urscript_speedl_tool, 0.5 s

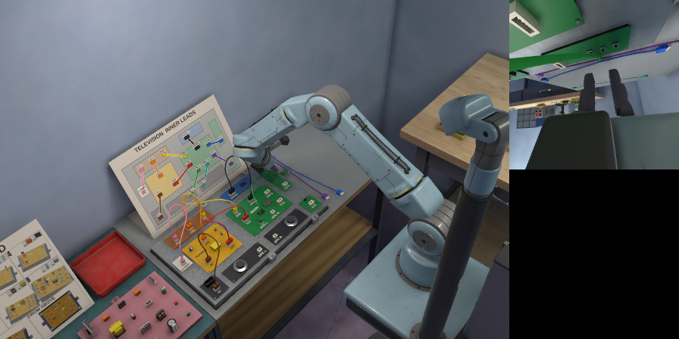R -28 1271 1250, 39 86 32, -63 -1 78, 20. Base. Camera 1343, -5 71 70, 100 7 0

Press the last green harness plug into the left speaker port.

speedl(in_tool([-0.023, -0.008, 0.051, 0.15, 0.22, -0.12]), a=5)
rq_move(183)
set_base([0.000, 0.000, 0.000])
